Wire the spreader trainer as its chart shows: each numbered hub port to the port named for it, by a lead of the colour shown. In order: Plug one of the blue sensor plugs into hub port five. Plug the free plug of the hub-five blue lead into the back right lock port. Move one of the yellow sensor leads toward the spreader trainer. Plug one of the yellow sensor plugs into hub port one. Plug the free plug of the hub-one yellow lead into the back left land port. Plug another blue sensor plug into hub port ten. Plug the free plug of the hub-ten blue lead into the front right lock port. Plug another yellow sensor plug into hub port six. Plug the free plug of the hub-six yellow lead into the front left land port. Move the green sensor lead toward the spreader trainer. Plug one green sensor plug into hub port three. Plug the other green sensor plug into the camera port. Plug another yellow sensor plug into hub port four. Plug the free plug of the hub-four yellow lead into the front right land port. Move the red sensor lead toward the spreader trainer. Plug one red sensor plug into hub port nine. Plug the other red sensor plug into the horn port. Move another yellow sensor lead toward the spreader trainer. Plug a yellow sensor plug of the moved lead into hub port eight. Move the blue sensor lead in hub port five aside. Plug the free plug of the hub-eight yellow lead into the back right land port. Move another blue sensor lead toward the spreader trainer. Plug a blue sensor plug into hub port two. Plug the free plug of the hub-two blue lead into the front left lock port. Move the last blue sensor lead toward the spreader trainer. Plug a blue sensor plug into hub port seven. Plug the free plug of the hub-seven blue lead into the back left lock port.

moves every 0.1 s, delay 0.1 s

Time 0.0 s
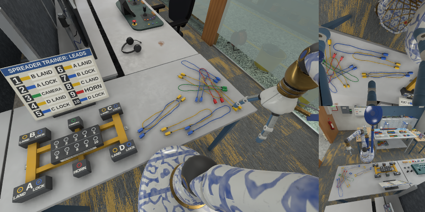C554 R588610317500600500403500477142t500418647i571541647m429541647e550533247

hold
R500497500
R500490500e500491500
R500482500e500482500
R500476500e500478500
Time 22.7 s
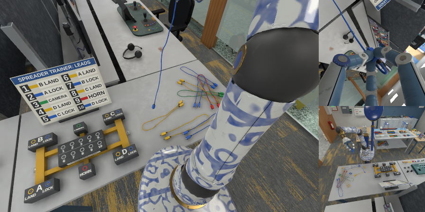C554 R519537385433564538444423532005t500494644i512505646m488505646e538530290

hold
hold
hold
hold
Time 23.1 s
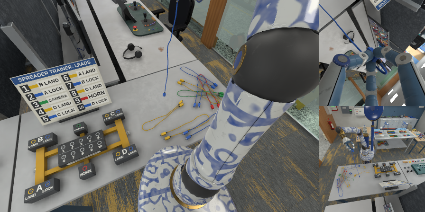C554 R519537385433564538444423532005t500494644i512505646m488505646e538530290

hold
hold
hold
hold
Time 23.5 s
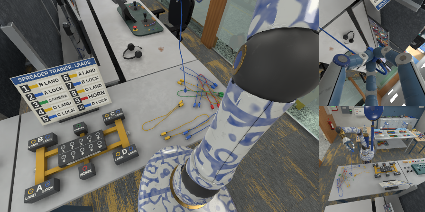C554 R519537385433564538444423532005t500494644i512505646m488505646e538530290

hold
Rt500507496i484493491m516493491
hold
hold
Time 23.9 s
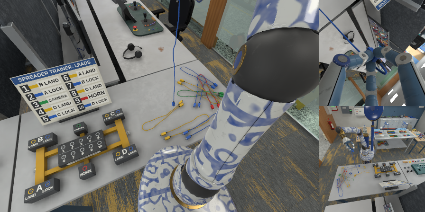C554 R519537385433564538444423532005t500495644i511505646m488504646e538530290

hold
hold
hold
hold
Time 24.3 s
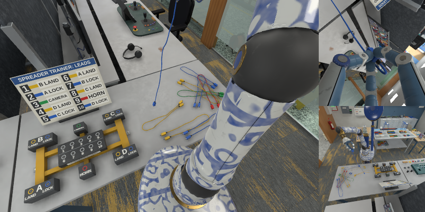C554 R519537385433564538444423532005t500495644i511505646m488504646e538530290

hold
hold
R502513505498500497500
R503528510496500495500
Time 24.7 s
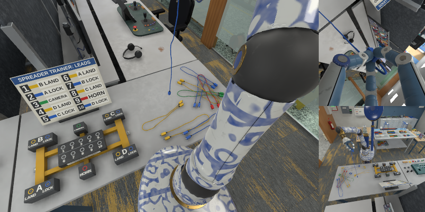C554 R519538385434564538444424532005t500495644i511505646m488504646e538530290

R498539511492498495500
R491545506489497495500
R480545499488497497500
R470542492488496498500
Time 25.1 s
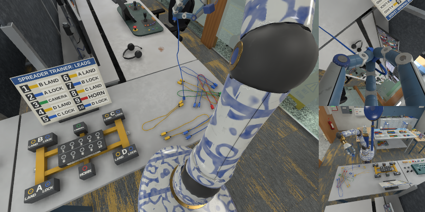C554 R517556388437573527438432540005t500495644i511505646m488504646e539531294

R466536488489497497500
R465532487491497495500
R463531485491497496500
R462532484490497497500
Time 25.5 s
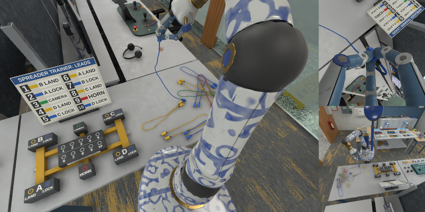C554 R502571383440579512433442546005t500495644i511505646m488504646e536531295

R462533484491497496500
R463532484493498494500
R462532483494498494500
R463533483494498496500
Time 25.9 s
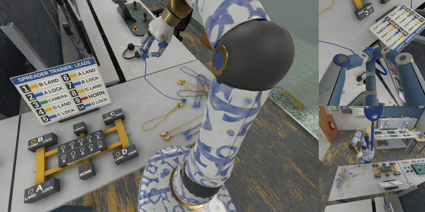C554 R486586376445584500428452550005t500495644i511505646m488504646e532530295

R463535482495498498500
R463535481496499499500
R463534479499500496500
R465534479501500493500
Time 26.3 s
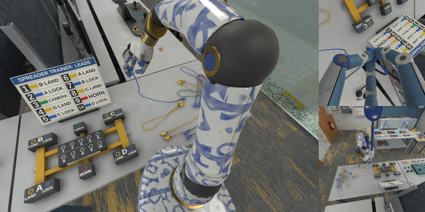C554 R470601367448585493425459552005t500495644i511505646m488504646e529531297

R465535478502500493500
R465535479502500493500
R465535478502500494500
R466535477502500495500
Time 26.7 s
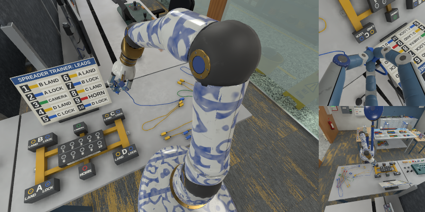C554 R455617358458590494421466550005t500495644i511505646m488504646e524532298

R467536477502501496500
R468536477503501497500
R470534478505501499500
R473531479508502501500
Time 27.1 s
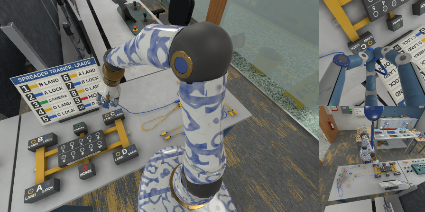C554 R441633349463593498419469550005t500495644i511505646m488504646e517534302

R473532479509502504500
R471534479509502507500
R472535480511502510500
R476535481512502511500
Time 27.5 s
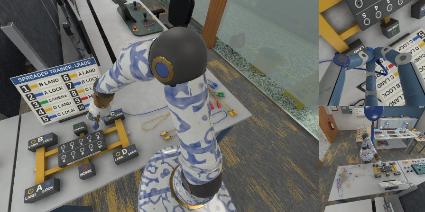C554 R428647340457590510423457547005t500495644i511505646m488504646e509537304

R481535484511502511500
R485534488509502510500
R492531494506502507500
R498527498504501504500
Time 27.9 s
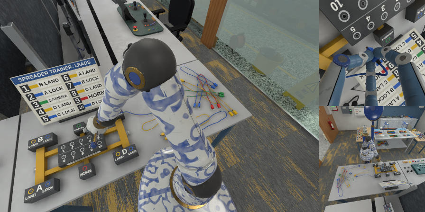C554 R419662334445580523431440541005t500495644i511505646m488504646e497542305

R501516501e487510506
R501505501
hold
hold
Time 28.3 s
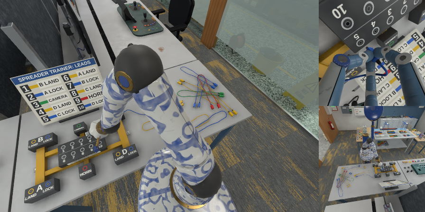C554 R419668334443578526433438540005t500495644i511505646m488504646e491547308

hold
hold
R500504501501501499500
R500508502501501498500
R500510502501501498500
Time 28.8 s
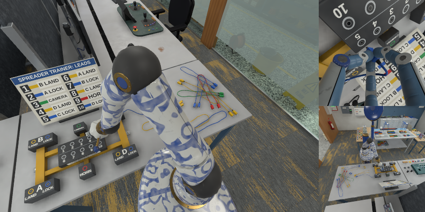C554 R419669334444578527433438540005t500495644i511505646m488504646e490547308

R501509502
R500507500
R500506500
R500507500
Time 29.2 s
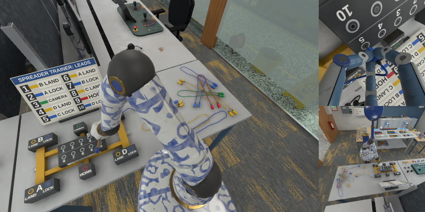C554 R419673335445579527432439540005t500495644i511505646m488504646e487549308

R501506500
R501504500
R500503500
hold
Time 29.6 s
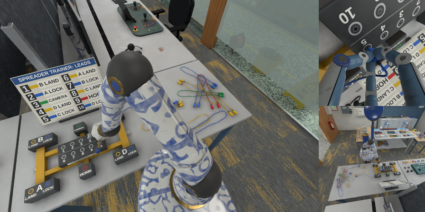C554 R419674335445579528432438540004t500495644i511505646m488504646e486551310

hold
hold
hold
R500504500t500508495i481490488m519492488
R500506500t500512493i476487484m524489484
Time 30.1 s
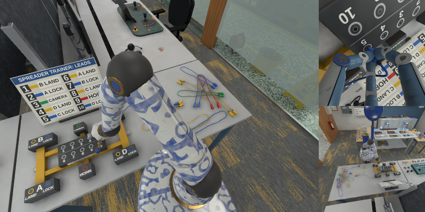C554 R419674335445579528432438540004t500495644i511505646m488505646e485551310

R500507500t500512492i476487483m525488483
R500508500t500512493
R500509500
R499509500t500510494i475487483
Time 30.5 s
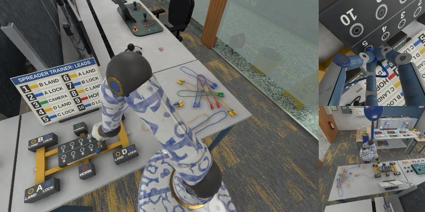C554 R419675335445578528432438540003t500497643i511505646m488505646e485552310

R499508501
hold
hold
R499503500
R499501500
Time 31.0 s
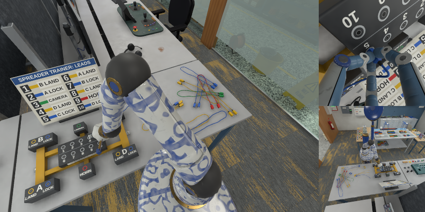C554 R419677335444578528432438540002t500497643i511505646m489505646e484553311

R500499501
R500498501
R500498500
Ri474490482
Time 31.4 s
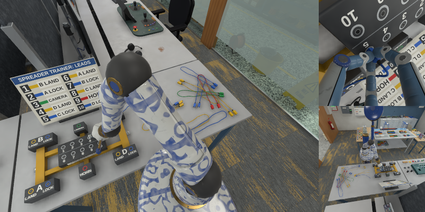C554 R419676335445579527432439540003t500496643i511504646m488504646e485552310

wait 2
Rt500506497i486495493m514494493
Rt500499500i500499500m501500500
Ri501500500m499500500
Rt500499499i501501499m499501499
Rt500499499i501501499m499501499
Rt500498500i501502500m498501500
Rt500489502i505505500m495505500
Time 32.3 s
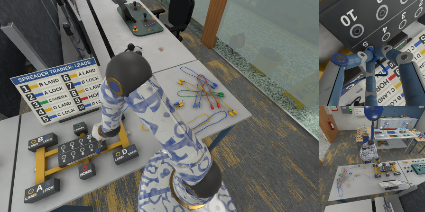C554 R419676335445579527432439540009t500493643i514504646m486505646e485552310

Rt500489502i504505500m496505500
Rt500491502i502504500m498503500
Rm500501500
R503497499t500498501
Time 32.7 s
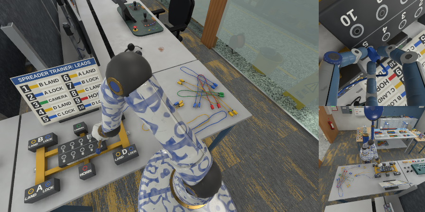C554 R419676335445579527432439540023t500482646i517509646m482509646e485552310

R507490496m501501500
R511484494
R512481493
R512474493
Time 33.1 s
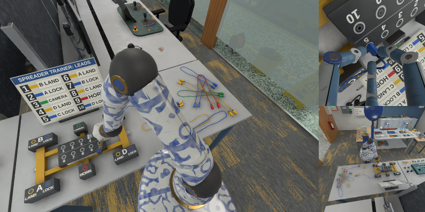C554 R423671333445579528432439540023t500481647i517510646m483510646e488548308

R513463493
R517456496
R522454501
R525461507
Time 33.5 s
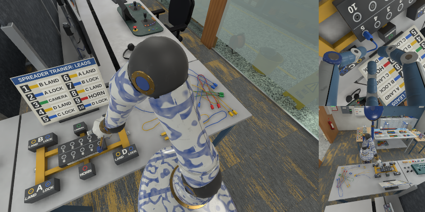C554 R429655331445579528432438540023t500481647i517510646m483510646e500538299

R524473511
R522481512
R521484512
R521485511
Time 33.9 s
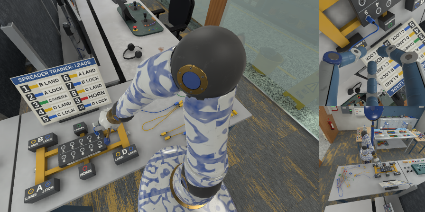C554 R440644334445579528432439540023t500481647i517510646m483510646e517531293

R519487511
R511491508
hold
hold
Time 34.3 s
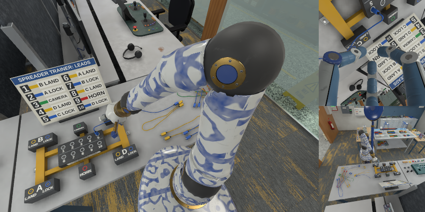C554 R446639338445579528432439540023t500481647i517510646m483510646e528530293

R500500500
hold
hold
hold
R502502501500499499500
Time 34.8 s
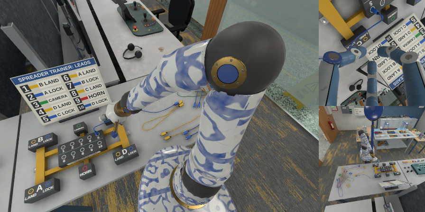C554 R446639338445579527432439540023t500481647i517510646m483510646e528530294

R506506502501496495500
R511511505503492488500
R518517508504488482500
R527522512505483476500
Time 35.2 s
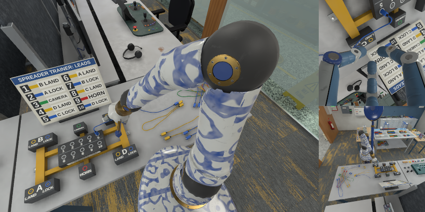C554 R450643339453584525422447532023t500481647i517510646m483510646e528531295

R538524518506480470500
R547523524506478464500e483507515
R555518531506477460500e478508513
R560509540506477459500e476508512
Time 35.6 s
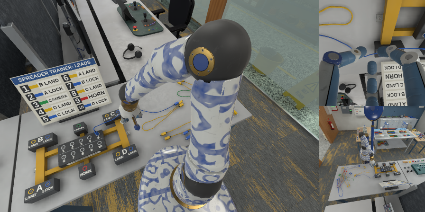C554 R468653348488597523401487501023t500481647i517510646m483510646e523533302

R561500550506479462500e478508512
R561493554505481465500e479509512
R559487552504484467500e480509509
R555481546503487469500e481508507
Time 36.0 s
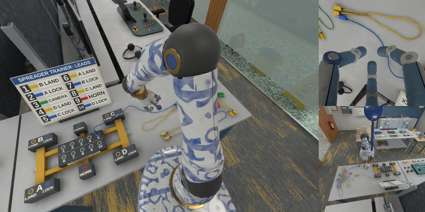C554 R495653369530590532412539472023t500481647i517510646m483510646e515537307

R546478537501489472500e483507505
R537479528501492477500e486506504
R526483520501495483500e490505502
R514490511501497490500e493503501
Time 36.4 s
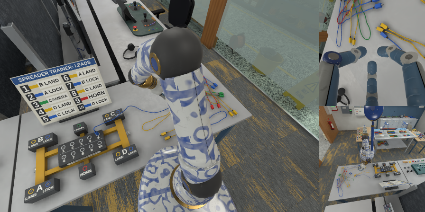C554 R515644384555574538437567461023t500481647i517510646m483510646e508540310

R505496504
hold
hold
R500502499
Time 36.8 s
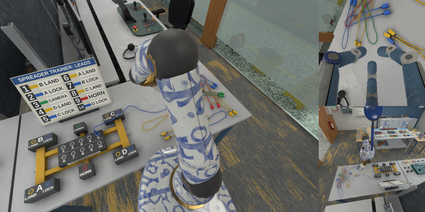C554 R517642386558571540441571460023t500481647i517510646m483510646e507540310

R501511500
R502522501
R503535503
R505544503
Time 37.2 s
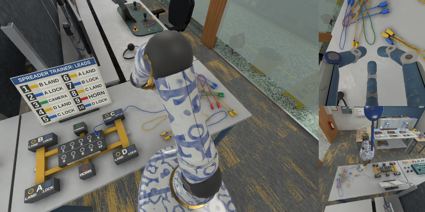C554 R518649386559571540441571461023t500481647i517510646m483510646e505542313

R505548503500500500500
R505549503
R505546503500500500500
R504541502
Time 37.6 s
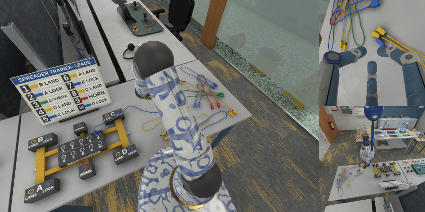C554 R520670388559570539442571461023t500481647i517510646m483510646e497554323

R503532501
R503522501
R502511500
R500503500
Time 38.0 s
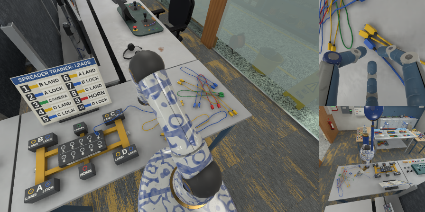C554 R521682388559570539442571461023t500481647i517510646m483510646e492564330

hold
hold
R506502507500501500500
R512505513
R515508515
